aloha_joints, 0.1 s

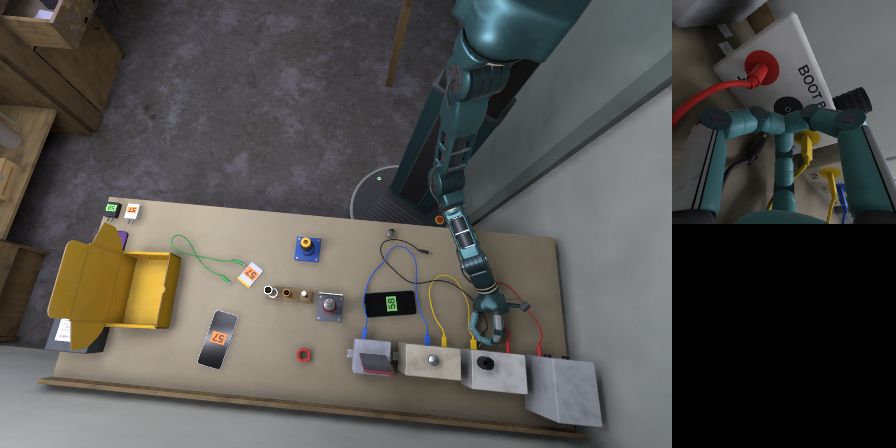R joints -56 12 73 33 -23 33, 443 470 41, 84 52 -11, 50 -70 50, 0, tips 0 -6 137, 6 3 138, -6 3 138. Torso joints 673. Base. Camera 688 71 1072, -24 -17 -95, -61 80 1
[-0.972, 0.207, 1.275, 0.583, -0.402, 0.582, 0.00, 0.000, -0.006, 0.137, 0.006, 0.003, 0.138, -0.006, 0.003, 0.138, 0.673, 0.000, 0.000, 0.000]

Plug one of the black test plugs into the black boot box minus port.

[-0.984, 0.177, 1.317, 0.546, -0.406, 0.622, 0.05, 0.000, 0.007, 0.127, -0.011, -0.007, 0.122, 0.011, -0.007, 0.122, 0.673, 0.000, 0.000, 0.000]
